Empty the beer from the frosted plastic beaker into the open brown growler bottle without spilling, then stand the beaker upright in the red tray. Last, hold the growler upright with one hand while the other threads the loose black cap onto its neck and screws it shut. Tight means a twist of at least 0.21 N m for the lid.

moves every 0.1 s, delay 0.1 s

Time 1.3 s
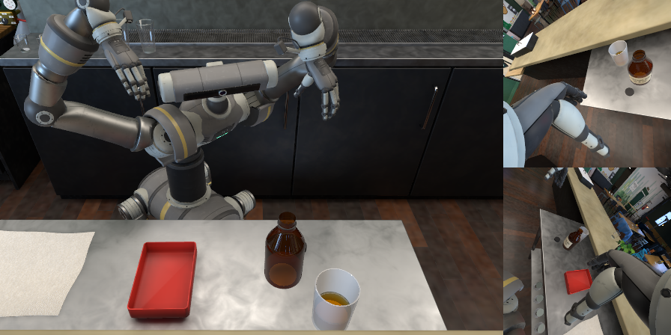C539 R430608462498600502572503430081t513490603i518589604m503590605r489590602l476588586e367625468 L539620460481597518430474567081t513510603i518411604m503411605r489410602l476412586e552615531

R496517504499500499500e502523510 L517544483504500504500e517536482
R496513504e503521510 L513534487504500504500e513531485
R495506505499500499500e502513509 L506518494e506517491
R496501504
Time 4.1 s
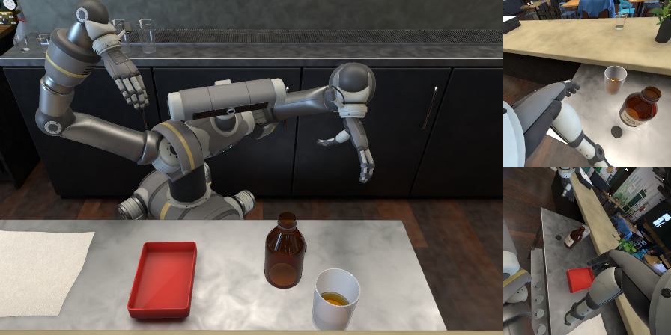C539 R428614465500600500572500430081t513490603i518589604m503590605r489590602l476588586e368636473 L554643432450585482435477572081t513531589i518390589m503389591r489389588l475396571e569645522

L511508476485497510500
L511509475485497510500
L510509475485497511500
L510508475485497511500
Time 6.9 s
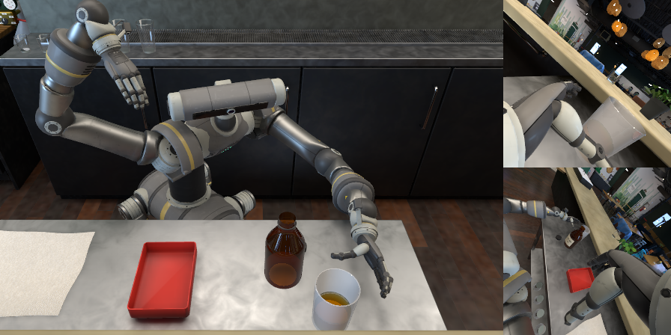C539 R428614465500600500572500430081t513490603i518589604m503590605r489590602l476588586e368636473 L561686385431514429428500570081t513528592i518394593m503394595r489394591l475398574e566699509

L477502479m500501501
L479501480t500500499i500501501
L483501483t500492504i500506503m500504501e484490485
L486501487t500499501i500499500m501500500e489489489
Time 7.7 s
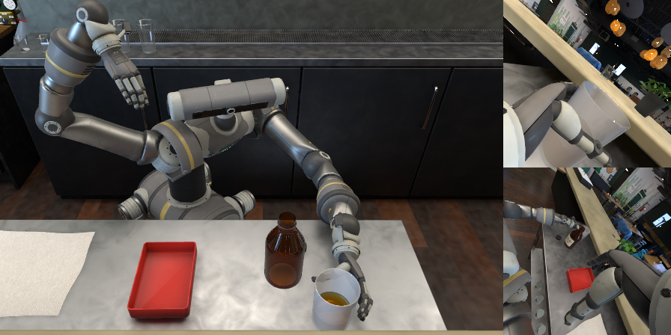C539 R428614465500600500572500430081t513490603i518589604m503590605r489590602l476588586e368636473 L548687372431514429428500570081t513517599i517402597m504399597r489395593l476399575e554693497

Lm500497499
L500499500
hold
hold
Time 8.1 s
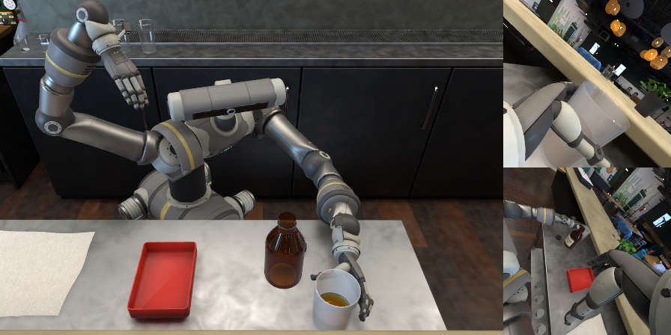C539 R428614465500600500572500430081t513490603i518589604m503590605r489590602l476588586e368636473 L548687372431514429428500570081t513525595i518396595m504396596r489395593l476399575e554693497

L500501500t500497502i500503502m500504502r500504503l501503503
Lt500495503i500505503m500505503r500505504l501505504
Li500505503m500505503r500505504l501505504
Li500504503m500504503r500506504l500504504
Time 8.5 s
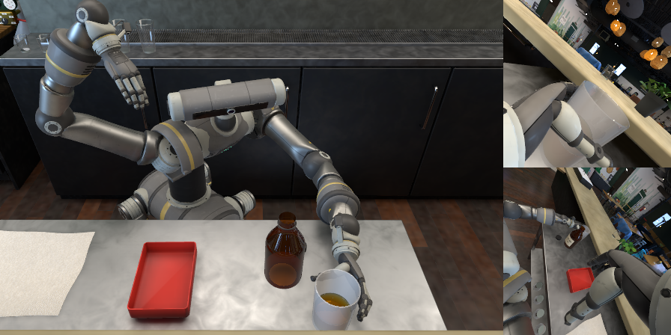C539 R428614465500600500572500430081t513490603i518589604m503590605r489590602l476588586e368636473 L548687372431514429428500570081t513522597i517400597m504400598r489399596l477403579e554693497

Li500503502m500504503r500507504l500504504
Lt500499501i500503503m500504503r500507503l500505504
Lt500497502i500504503m500504503r500506503
Lt500496502i500506503m500505503r500505502l500505503
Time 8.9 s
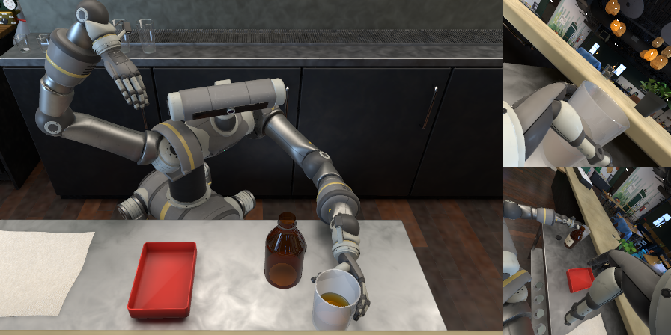C539 R428614465500600500572500430081t513490603i518589604m503590605r489590602l476588586e368636473 L548687372431514429428500570081t513519598i517403600m504405602r490407601l477409583e554693497

Lt500496502i500503501m500505502r500504501l500505503
Lt500496502m500506501r500504500l500503502
Lt500497502m500505501r500505500
Lt500496502r500506500
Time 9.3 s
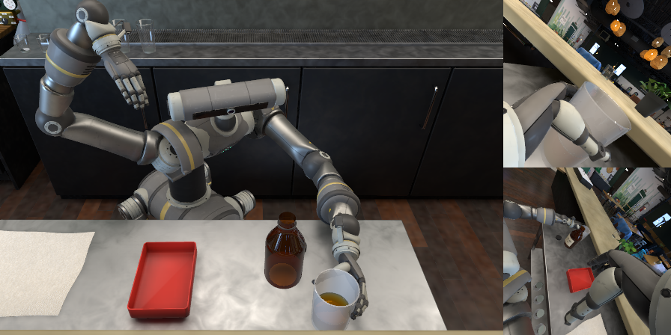C539 R428614465500600500572500430081t513490603i518589604m503590605r489590602l476588586e368636473 L549687372431514429428500570081t512514601i517407602m504411604r490413602l477413586e554693497

Lt500493502i500503501m500503501r500502501l500502501
Lt501476504i500511503m500508501r500503501
Lt501461502i500520504m500514501r500506501l500502501
Lt501457500i500521504m500517501r500509502
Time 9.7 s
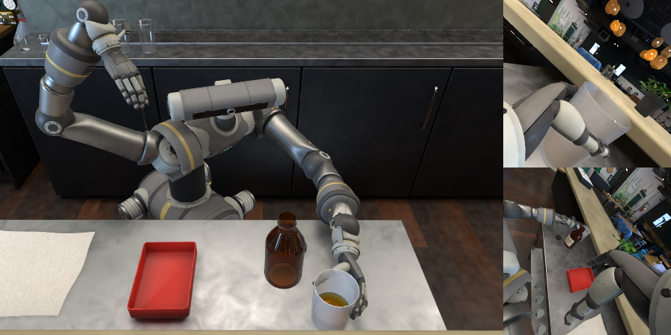C539 R428614465500600500572500430081t513490603i518589604m503590605r489590602l476588586e368636473 L548687372431514429428500570081t513510603i517410603m504411605r489413602l477415587e554693497

L500499500i500522504m500522499
L500496500t501453500i499526505l500503502
L500490500l500504502e503489500
L500482501t501452500i500525505r501507501e506481501
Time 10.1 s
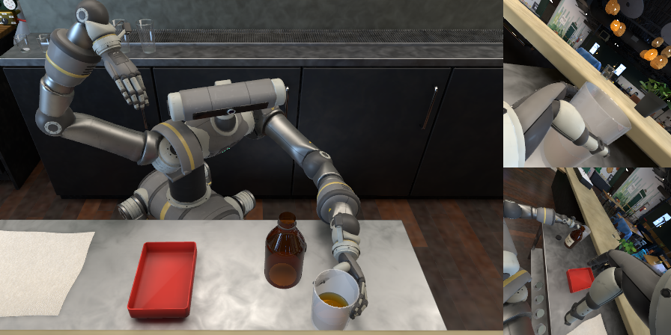C539 R428614465500600500572500430081t513490603i518589604m503590605r489590602l476588586e368636473 L548686372431514429428500570081t512511603i517411604m503413605r489414602l477417588e554693497

L501475504500500499500t502451500l500499500e508477504
L501471507500499497500m501519499l500495497e511476506
L502467512499498495500e516473511
L502466518499498493500e521471517
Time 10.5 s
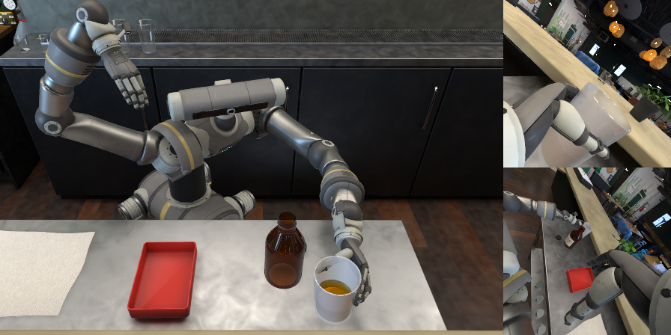C539 R428614465500600500572500430081t513490603i518589604m503590605r489590602l476588586e368636473 L549675374432516428427503569081t511511603i518410604m503413605r489414602l477415587e558684499

L504466525499497490500m501518500l500498499e524475522
L505469531499496487500
L505470536499496485500
L505471538499496485500
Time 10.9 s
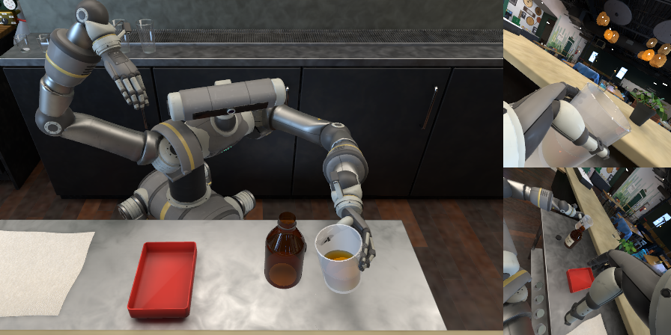C539 R428614465500600500572500430081t513490603i518589604m503590605r489590602l476588586e368636473 L551661386440526424425516565081t511511603i518410604m503413605r489414602l477412585e568673508

L505473536499496485500
L504477531499496486500
L503482524499497490500
L502488516499499494500
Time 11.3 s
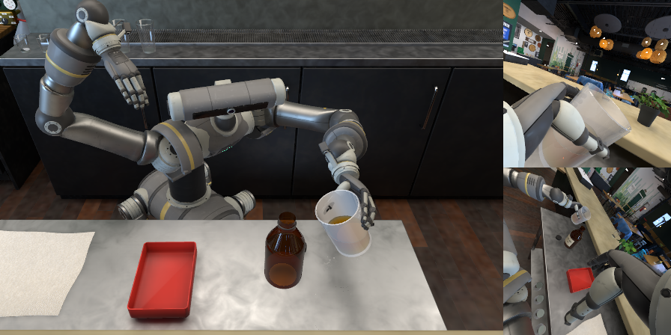C539 R428614465500600500572500430081t513490603i518589604m503590605r489590602l476588586e368636473 L553651401452537420427533559081t511511603i518410604m503413605r489414602l477412585e576668521

L502493508500499496500
L501497503
Lt504451501i499525505m501519500
hold
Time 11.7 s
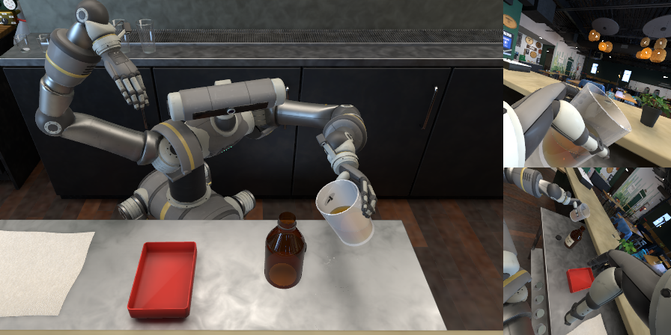C539 R428614465500600500572500430081t513490603i518589604m503590605r489590602l476588586e368636473 L553648404455539420427536558081t511511603i517410604m503413605r489414602l477412585e578666524

hold
L499499500500500499500
L497499500499501498500
L495499501499501496500
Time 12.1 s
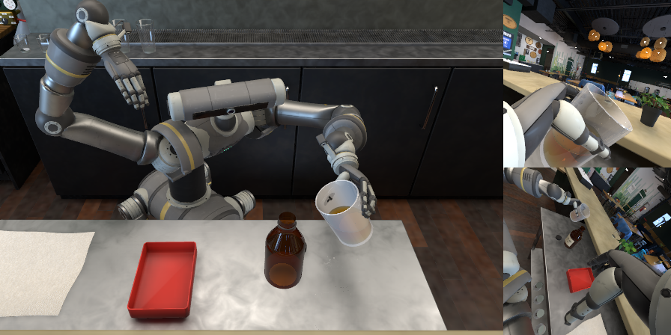C539 R428614465500600500572500430081t513490603i518589604m503590605r489590602l476588586e368636473 L553648404455539420428537559081t513512602i517410604m503414605r489415603l477412585e578666524

L494499501500500494500
L493498500500500493500
L492498500499500493500t502450501m501517500
L491498501499500492500
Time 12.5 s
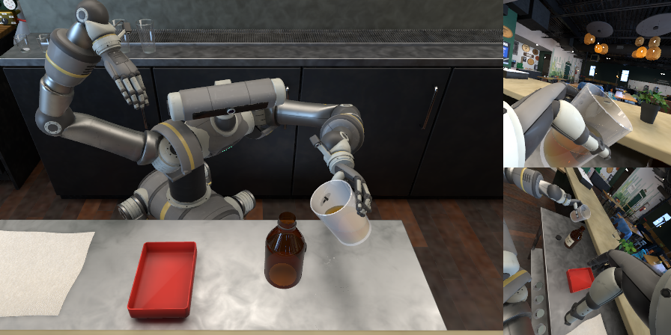C539 R428614465500600500572500430081t513490603i518589604m503590605r489590602l476588586e368636473 L550648404458543420432543559081t513512602i517410604m503415605r489416603l477412585e577665524

L491498501500501492500
L491498501500501492500
L491499501499500492500
L491499500499500492500
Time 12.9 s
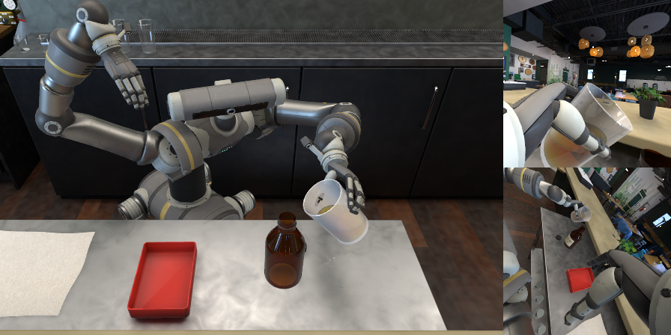C539 R428614465500600500572500430081t513490603i518589604m503590605r489590602l476588586e368636473 L547648404463547420438551559081t513512602i517410604m503414606r489416603l477412585e576663523

L491499500499501492500t501450501i499525505
L491498501500501492500
L492498501500500492500
L492498501499500492500
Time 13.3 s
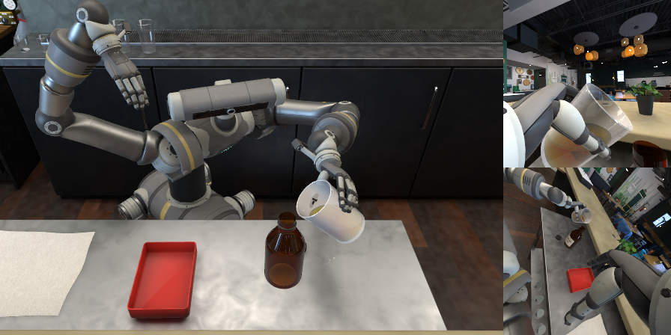C539 R428614465500600500572500430081t513490603i518589604m503590605r489590602l476588586e368636473 L543648404468551420445559559081t513512602i516410604m503415606r489416603l477412585e576662522

L493499500499501493500
L494499500500500495500t500450501i500525505
L495499501500500496500
L496498501500500497500
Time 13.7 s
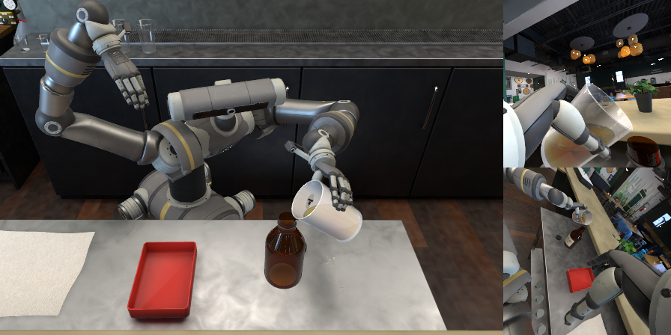C539 R428614465500600500572500430081t513490603i518589604m503590605r489590602l476588586e368636473 L540648404473554420451564559081t513512602i516410604m503415606r489416603l477412585e575660521

L498499501500500498500
L499499500
hold
hold
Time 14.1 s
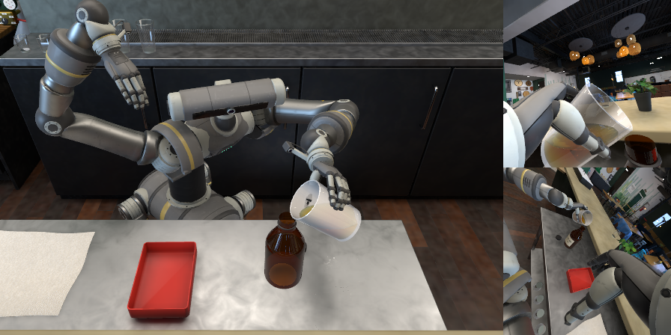C539 R428614465500600500572500430081t513490603i518589604m503590605r489590602l476588586e368636473 L540647404474554420452565559081t513512602i516410604m503415606r489416603l477412585e574659521

Lt499450501i501524505
hold
hold
hold
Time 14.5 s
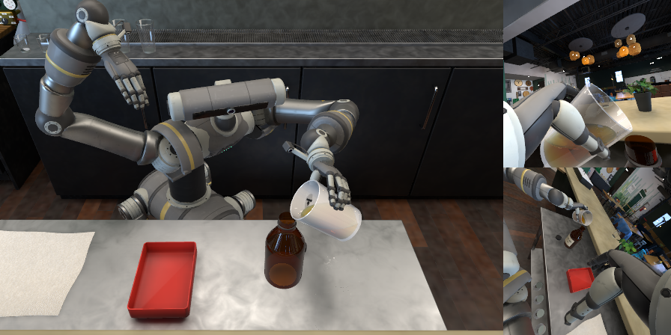C539 R428614465500600500572500430081t513490603i518589604m503590605r489590602l476588586e368636473 L540647404474554420452565559081t512513602i517410604m503414606r490416603l477412585e574659521

hold
hold
hold
hold
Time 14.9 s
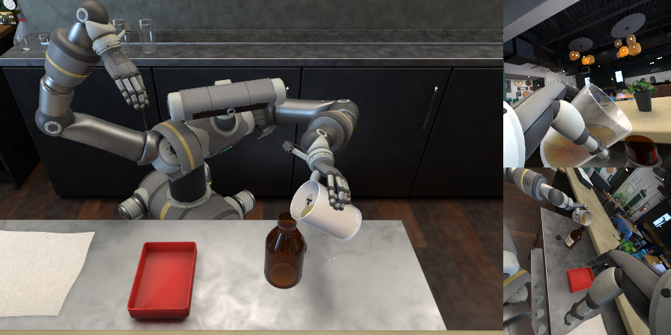C539 R428614465500600500572500430081t513490603i518589604m503590605r489590602l476588586e368636473 L540647404474554420452565559081t511513602i517410604m503414606r490415603l477412585e574659521

hold
hold
Lt502450501m502517499r500505501
hold
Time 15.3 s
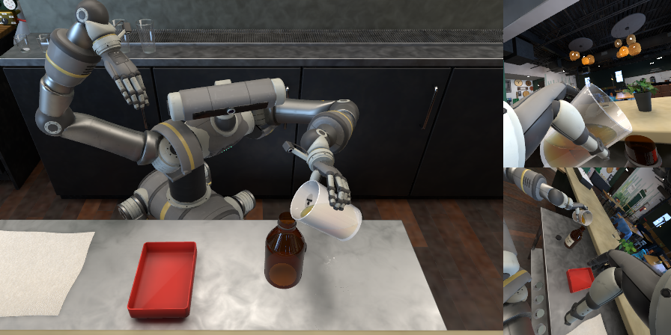C539 R428614465500600500572500430081t513490603i518589604m503590605r489590602l476588586e368636473 L540647404474554420452565559081t511513602i518410604m503414606r490415603l477412585e574659521

hold
hold
hold
hold
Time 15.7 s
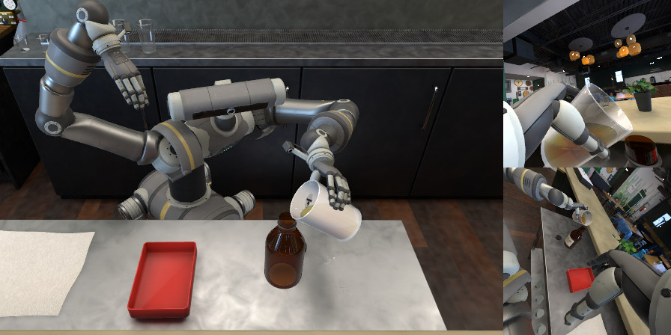C539 R428614465500600500572500430081t513490603i518589604m503590605r489590602l476588586e368636473 L540647404474554420452565559081t511513602i518410604m504414606r490415603l477412585e574659521

hold
Lt503450501i498524504m500517499r499505501
hold
hold
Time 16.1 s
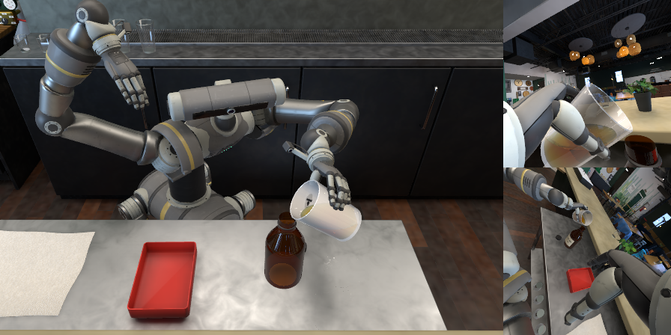C539 R428614465500600500572500430081t513490603i518589604m503590605r489590602l476588586e368636473 L540647404474554420452565559081t512513602i517409604m504415605r489416603l477412585e574659521

hold
hold
hold
hold
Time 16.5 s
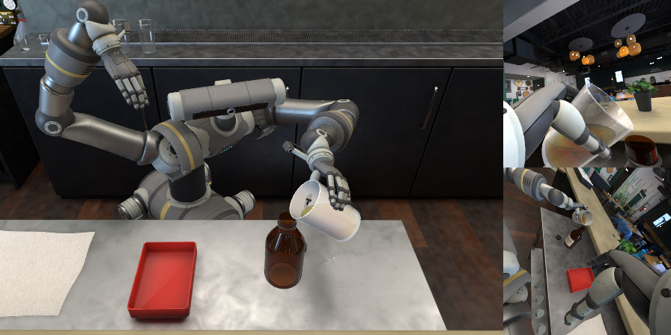C539 R428614465500600500572500430081t513490603i518589604m503590605r489590602l476588586e368636473 L540647404474554420452565559081t513513602i516409603m504415605r489416603l477412585e574659521

hold
Lt500450501i501524505m501515500r501503500
hold
hold
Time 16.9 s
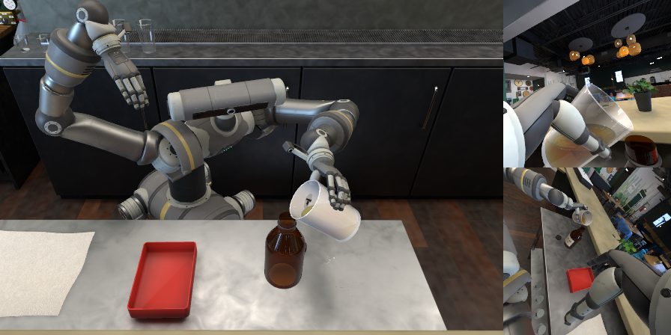C539 R428614465500600500572500430081t513490603i518589604m503590605r489590602l476588586e368636473 L540647404474554420452565559081t513513602i517409603m504415605r489416603l477412585e574659521

hold
Lt499450501r500505501
hold
hold
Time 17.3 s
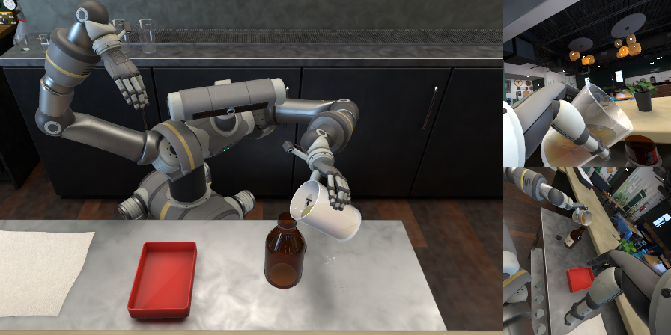C539 R428614465500600500572500430081t513490603i518589604m503590605r489590602l476588586e368636473 L540647404474554420452565559081t512513602i517409604m504415605r489416603l477412585e574659521

hold
hold
hold
hold
